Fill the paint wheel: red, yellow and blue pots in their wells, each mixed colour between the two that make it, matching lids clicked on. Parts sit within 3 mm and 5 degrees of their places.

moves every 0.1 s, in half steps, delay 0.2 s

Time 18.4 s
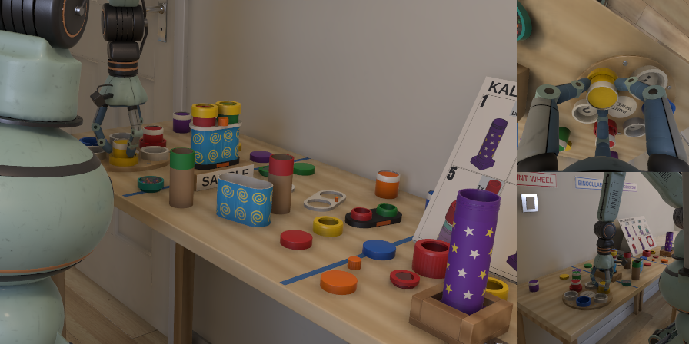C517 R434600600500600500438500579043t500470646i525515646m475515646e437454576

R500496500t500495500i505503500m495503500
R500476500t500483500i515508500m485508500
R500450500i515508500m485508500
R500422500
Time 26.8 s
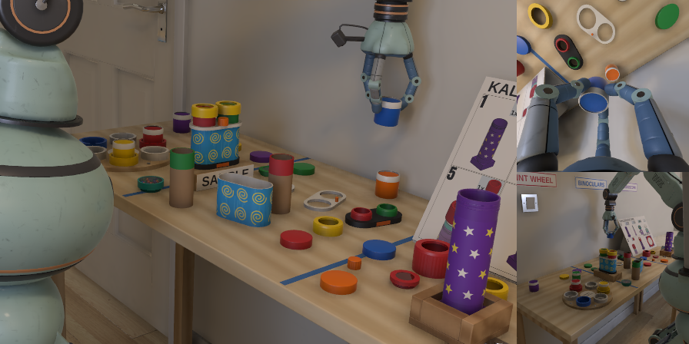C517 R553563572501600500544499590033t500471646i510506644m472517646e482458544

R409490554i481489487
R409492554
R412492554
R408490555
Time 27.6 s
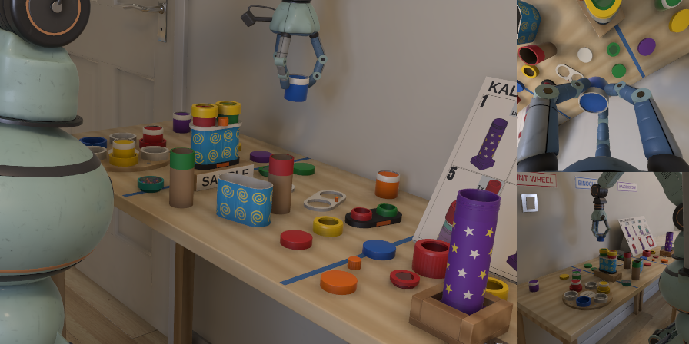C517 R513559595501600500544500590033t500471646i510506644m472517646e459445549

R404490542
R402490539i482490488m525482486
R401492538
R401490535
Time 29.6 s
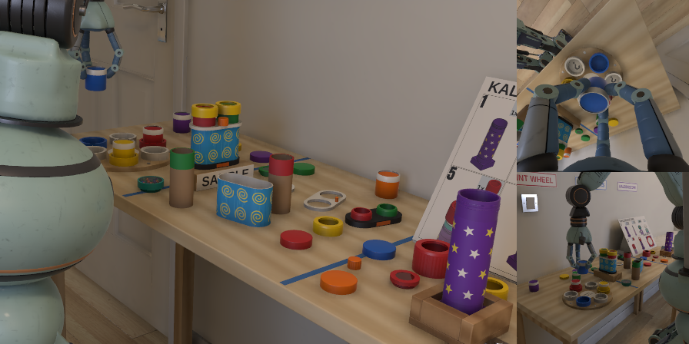C517 R412573628500600499546500589033t500471645i510506645m472517646e424447570

R500580500
R500556500t500520492m525481486
R502530499
hold
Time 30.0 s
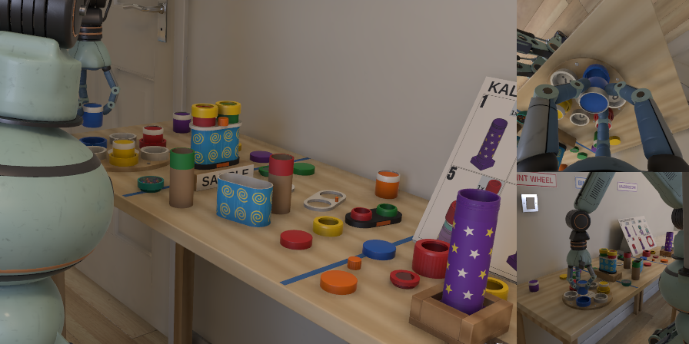C517 R411591629500600500545500589033t500471645i510506645m472517646e423456581

hold
Ri483491490
R500502500
R499508498502500499500
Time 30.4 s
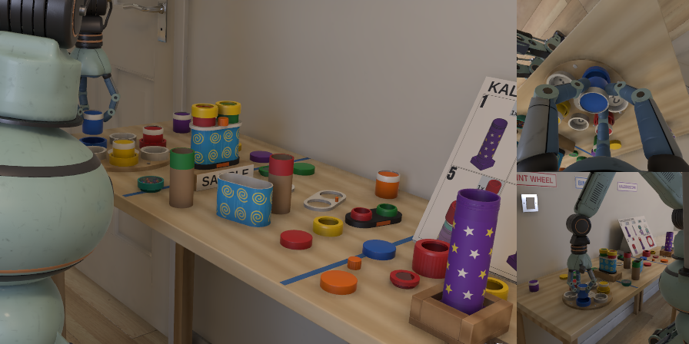C517 R411591628500600500545500589033t500471645i510506645m472517646e423456581

R497514497
R499518498
R499520498
R500522500
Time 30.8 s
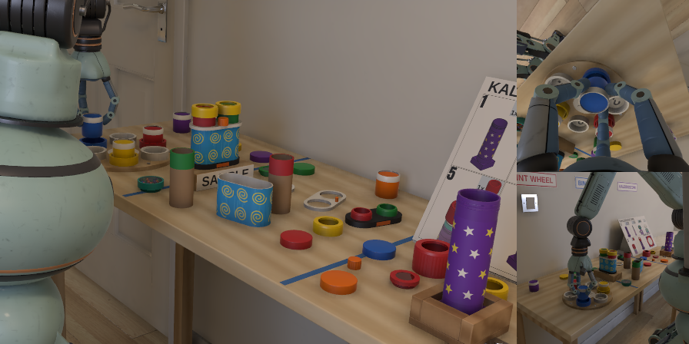C517 R411594628500600501545499589033t500471645i510506645m472517646e422458582

R500522500
R500518500
R498514501
Rm525480485
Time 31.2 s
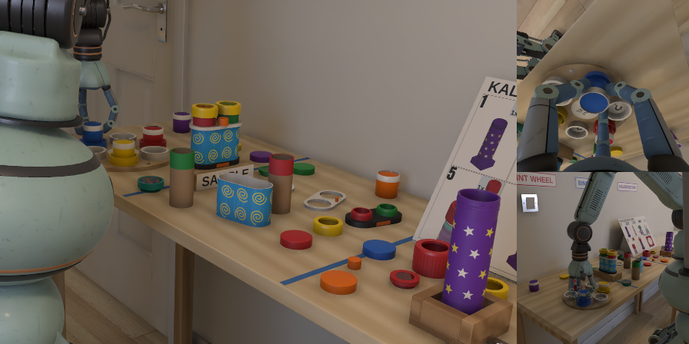C517 R411599628500600500545500589033t500471645i510506645m472517646e422461585

hold
hold
Rt500511496i491495495m513489494
Rt500501500i499500500m500500501
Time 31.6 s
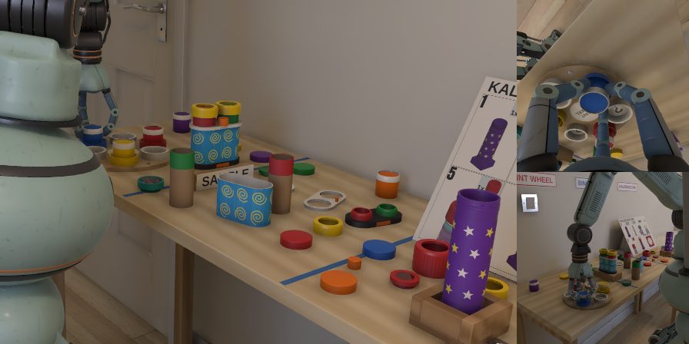C517 R411600628500600500545499589033t500471645i510506645m472517646e422461586

Rt500498500i502501500m498501500
Rt500496500i504502500m497502500
Rt500496500
hold
Rt500501500i506504500
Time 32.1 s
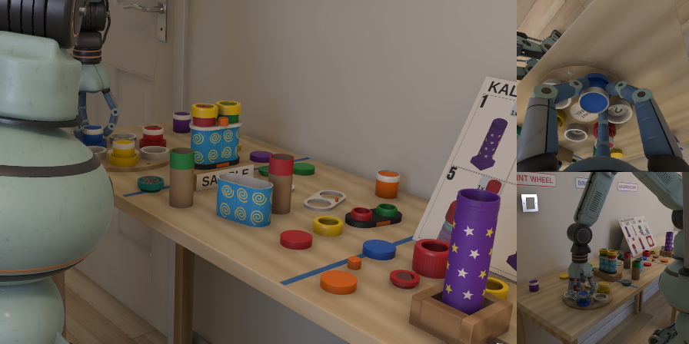C517 R411600628500600501545499589040t500467646i513507646m469519646e422461586

Ri514508500m502498500
Ri514508501m503497501
Rt500500501
hold
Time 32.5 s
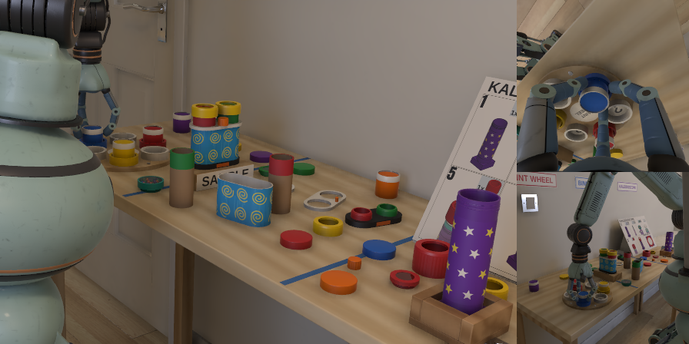C517 R411600628500600501545499589047t500467646i521513646m469519646e422461586

hold
Rm502498499
R500488500t500490500i509505500m493504499
R500464500m491504499
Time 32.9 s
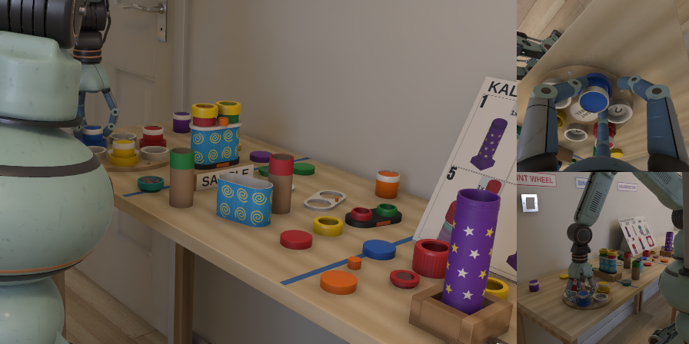C517 R411599628500600501545499589051t500467647i528517646m470518647e422461586

R499436498
R500414497m497502500
R509404495
R522402492499502498500
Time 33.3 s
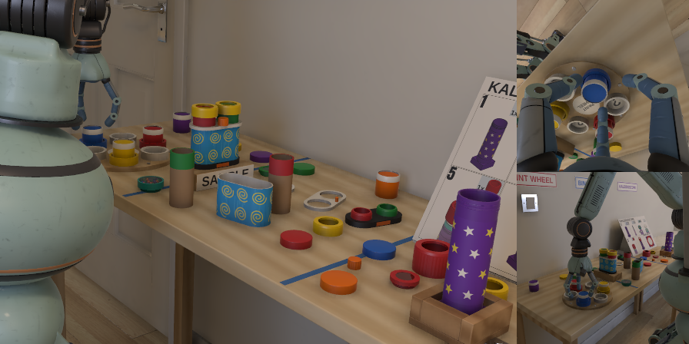C517 R411589628500600501545499589070t500457647i536521647m462521646e423453578

R544410486
R566428478500504500500
R583448474500504500500
R595468469499506498500
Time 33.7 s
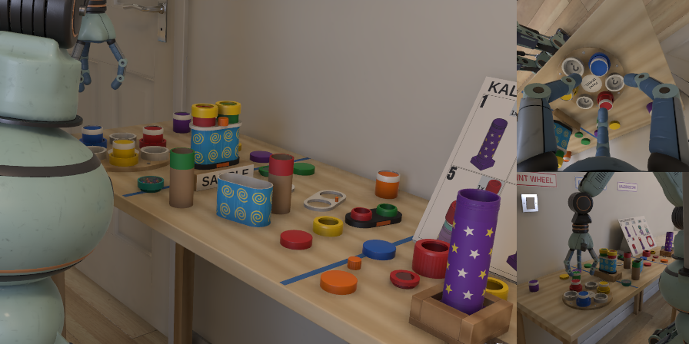C517 R418569626501600501546499589070t500457647i537522646m462522646e427442563

R599482468499506498500
R600492467499506498500
R600498467499508498500
R603500467500508497500
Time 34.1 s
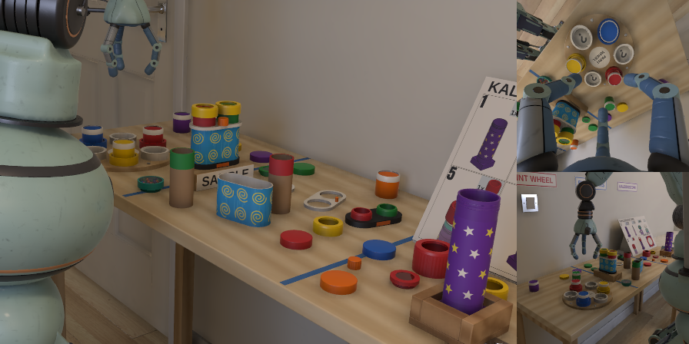C517 R438562619501600501550499587070t500457647i537522646m462522646e435439555

R603500467500506497500
R600500467500508497500
R600502467500508497500
R603502467500508497500
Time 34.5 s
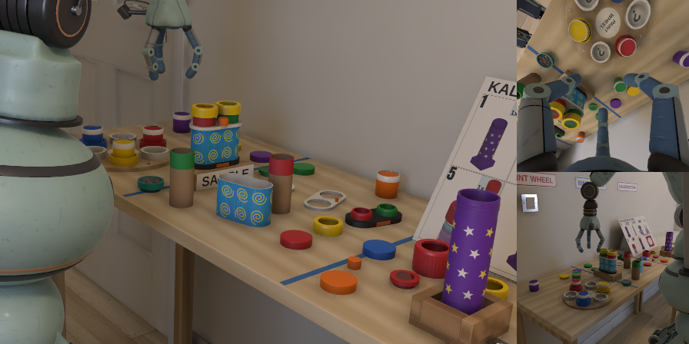C517 R461562612501600501555498584070t500457647i537522646m462522646e441438551

R602500468500508497500
R600500467500508497500
R600500467500508497500
R599500468499508498500
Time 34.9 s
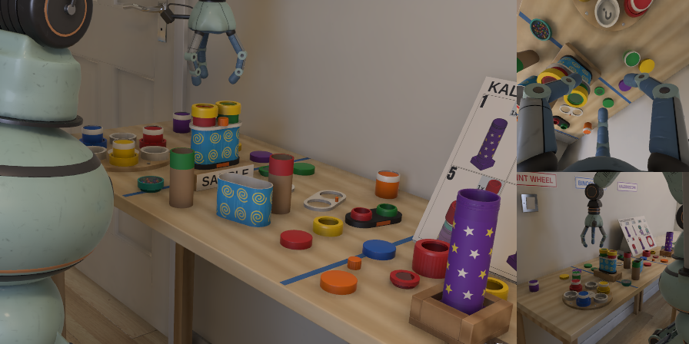C517 R483562604502600502560497580070t500457647i537522646m462522646e448440550

R602500468500508500500
R602500468502508499500
R600500467500508497500
R599500465500508497500
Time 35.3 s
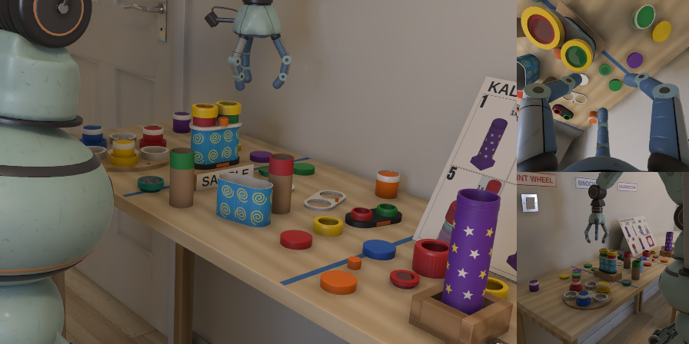C517 R506562597502600502565497576070t500457647i537522646m462522646e458444549

R600500467500508497500
R600500467500508497500
R599502468500508497500
R599504468500506497500
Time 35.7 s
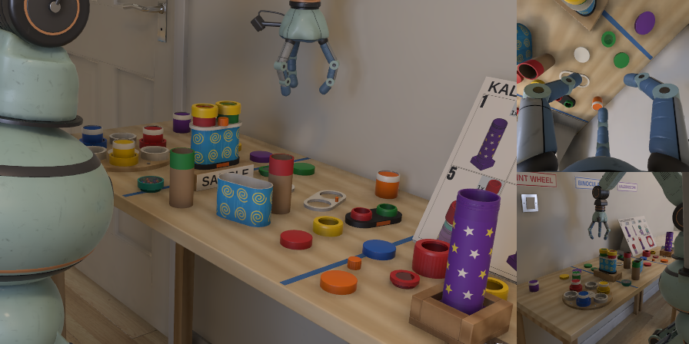C517 R528562590503600503569496572070t500457647i537522646m462522646e469450548

R600510467500506497500
R599520468502506499500
R590540470502506499500
R577560476
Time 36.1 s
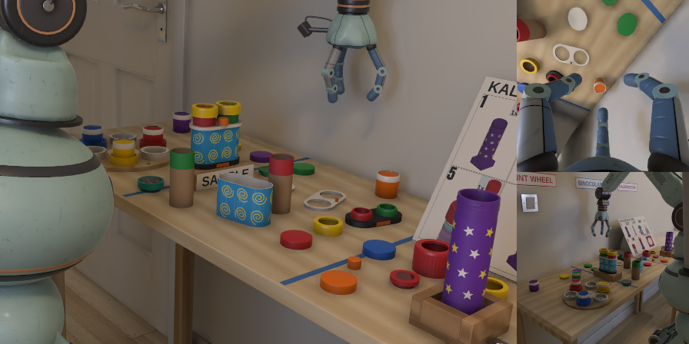C517 R550564583503600503573495568070t500457647i537522646m462522646e482460547

R558576482499502498500
R536590487
R517586496500502497500
R506568500
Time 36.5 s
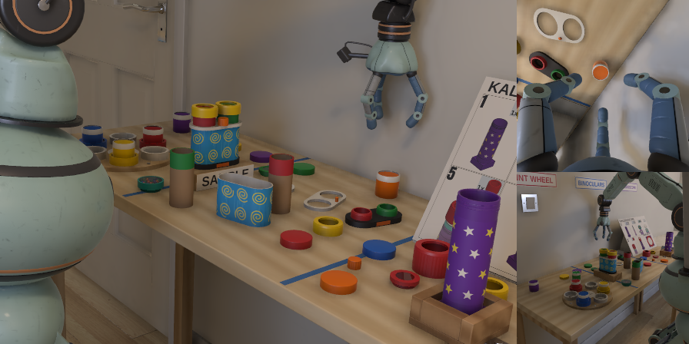C517 R566578577503600503575496566070t500457647i537522646m462522646e494475548

R500542500
R498518501
hold
hold
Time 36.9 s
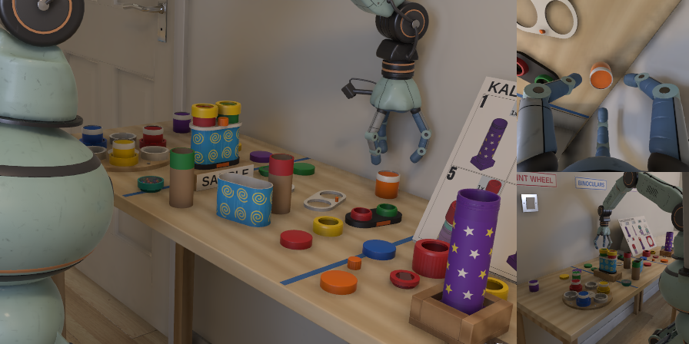C517 R567591577504600503575495566070t500457647i537522646m462522646e496481549

hold
R502514499t500505500i496497500m504497500
R500530497501500502500
R502540499t500505500i496497500m504497500
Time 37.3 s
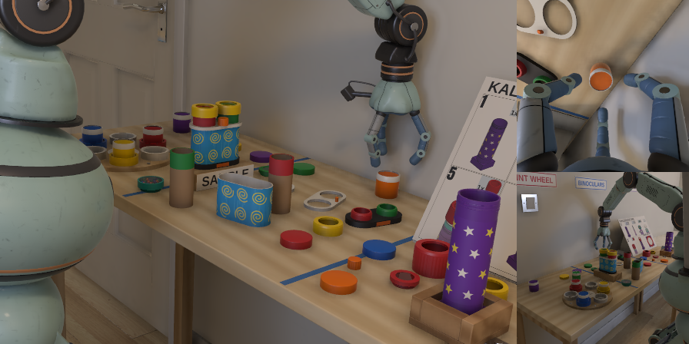C517 R567591577504600503575495566070t500457647i537522646m463522646e497481549

R500542500t500505500i496498500m504498500
R500536500t500505500i496498500m504498500
R500526500t500506500i496498500m504498500
Rt500505500i496498500m504498500
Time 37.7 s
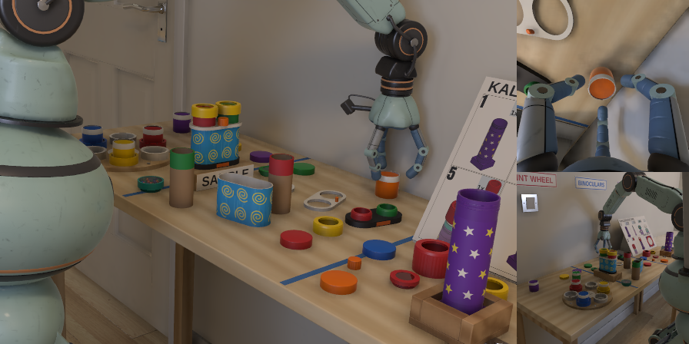C517 R567600577503600503575495566058t500464647i532518647m467519646e499487549

Rt500506500i496498500m504498500
Rt500506500i496498500m504498500
R500502500t500506500i496498500m504498500
Rt500506500i496498500m504498500
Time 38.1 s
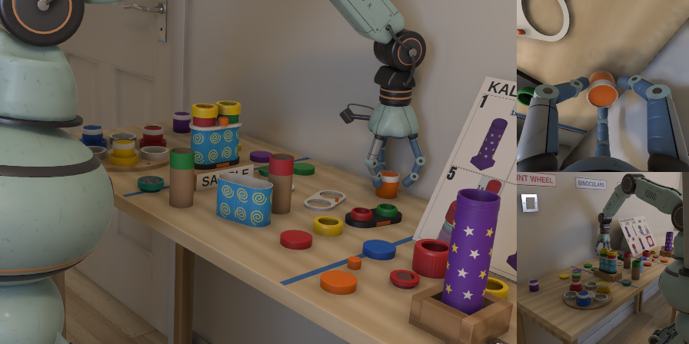C517 R567602577504600504575495566047t500470647i528516647m472516646e499488550

R500500500t500500499i501500500m504498500
Rt500505498i494496498m505497498
Rt500514494i483490493m515491493
R500496500t500519492i478487489m520488490
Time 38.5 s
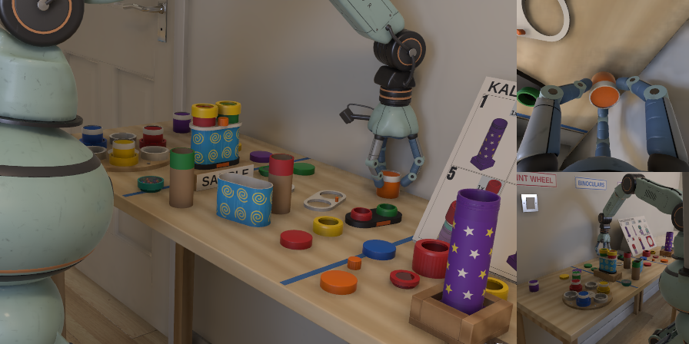C517 R567602577504600504575495566042t500473647i527515647m475515647e499488550

R500476500t500519492i476486488m521487489
R498452501t500515494i481488491m517489492
R493432504m517490492
R484422509t500517493i478487490m520488491
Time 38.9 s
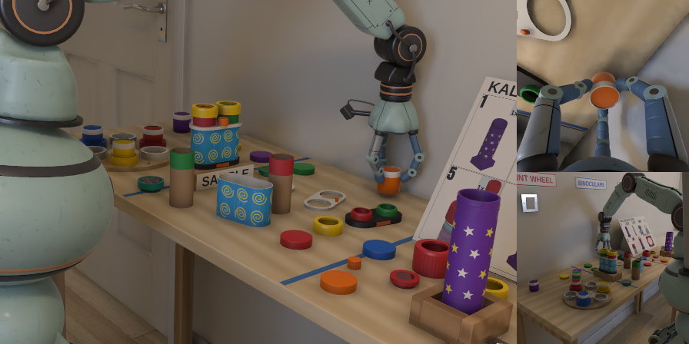C517 R567597577504600504575495566039t500475646i525515646m476514646e498484549

R460424521500504500500t500520492i476485488m523487489
R436432533500508500500t500522490i473484486m525486487
R420446542498510501500
R416458546498510501500t500521490
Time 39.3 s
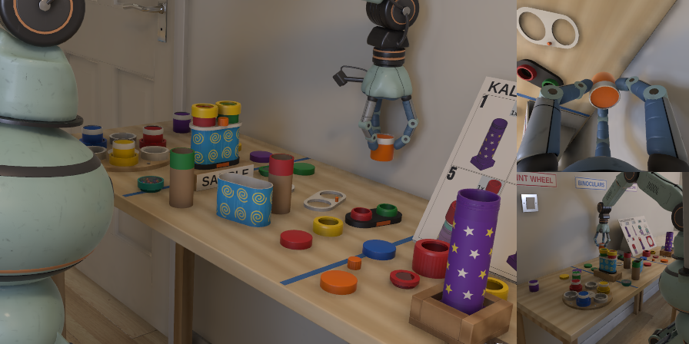C517 R559581581504600504577494563038t500475646i525515646m476514646e489470550

R414468547501512502500
R411472547501514502500
R408472547500514503500
R407474545498514501500
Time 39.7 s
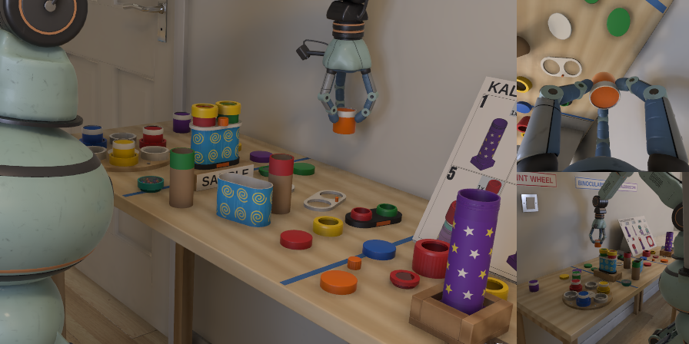C517 R539573592505600503583494556038t500475646i525515646m476514646e477459553

R407474542500516500500
R406474538501516502500
R405474534500516503500
R404474532500516503500
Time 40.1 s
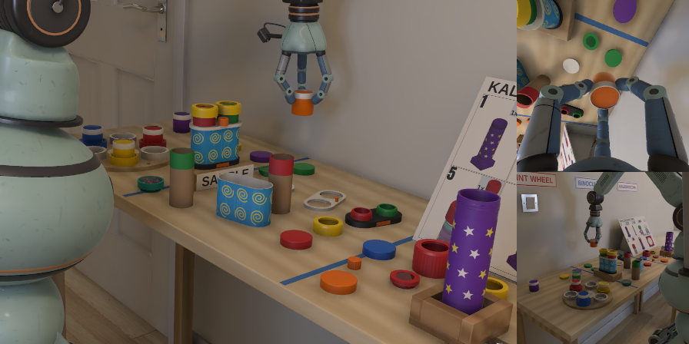C517 R519567601505600503589494546038t500475646i525515646m476514646e464450554

R403474528501516502500
R402472523501516502500
R399472518500516503500
R398474516498514501500
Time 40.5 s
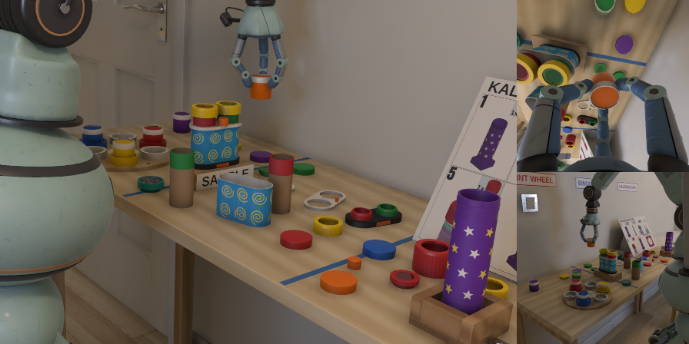C517 R497561607505600502594494534038t500475646i525515646m476514646e453443553

R398476513500514500500
R398478510501514502500
R396486510501514502500
R400502509500514503500
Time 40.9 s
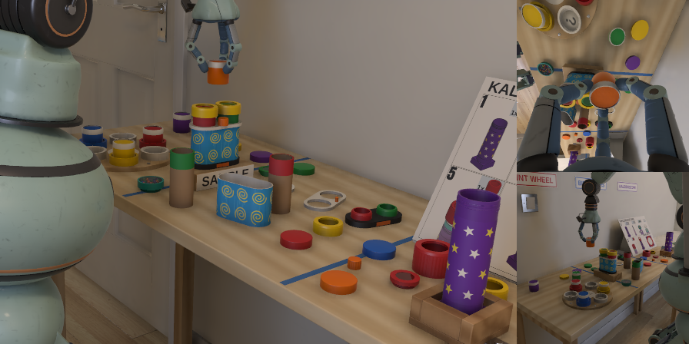C517 R474556610506600501597494524038t500475646i525515646m476514646e442438548

R406528510500512503500
R418554509501508502500
R440578507501506502500
R464592504498504501500
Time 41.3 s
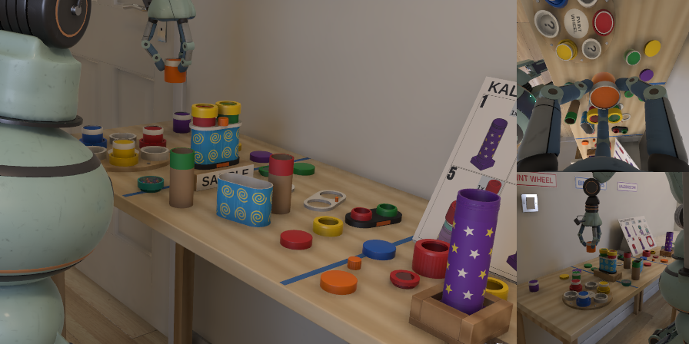C517 R454562612506600501599494515038t500475646i525515646m476514646e437437551

R481600503
R493596501501502502500
R499580498
R500556500
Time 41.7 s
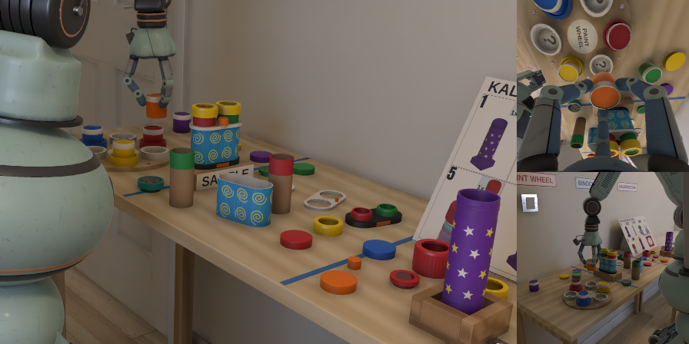C517 R449583612505600500599495513038t500475646i525515646m476514646e439446566

R500528500
Rt500518492i476485488m522487489
Rt500516493i479486489m519488491
Rt500514494i481487491m517490492
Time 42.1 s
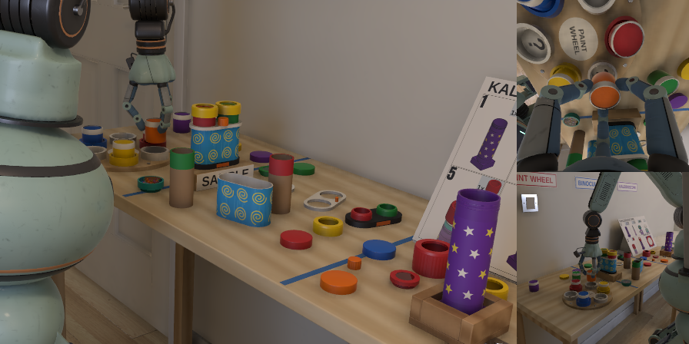C517 R448590612505600501599495513038t500475646i525515646m476514646e441451571

R500500500
R498506501
R497514503
R497520503
R498520501
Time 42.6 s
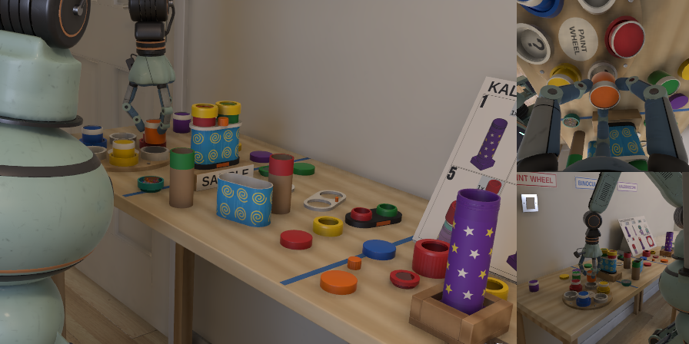C517 R448592612505600501599495513039t500475646i525514646m476514646e441452572

R500526500
R500532500t500517493i478487489m520488491
R500526500t500519492i476485487m522487489
R500516500t500521490i473484485m525485487
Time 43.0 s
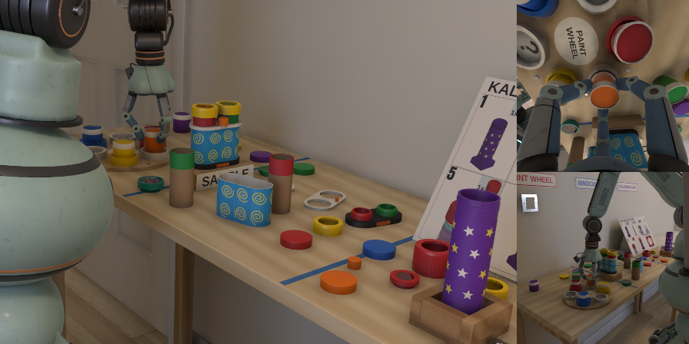C517 R448598613505600501599495513039t500475646i525515646m476514646e442456576

hold
hold
hold
R500502500499500498500t500511496i486491494m513492495
R500500500t500499500i500499500m501500500
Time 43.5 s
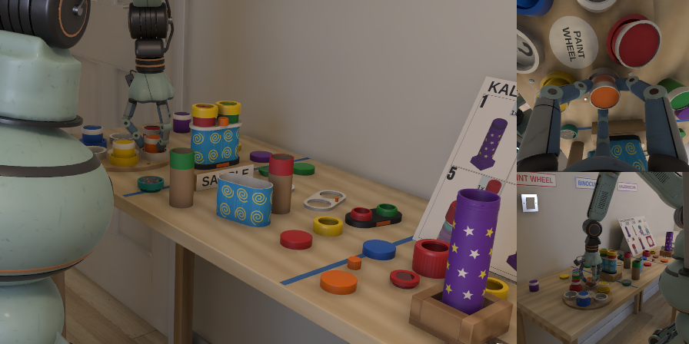C517 R448600613505600501599495513038t500475646i525515646m476514646e442457578

Rt500498500i502501500m498501500
Rt500496500i503502500m497502500
Rt500496500i503502500m497502500
Rt500497500
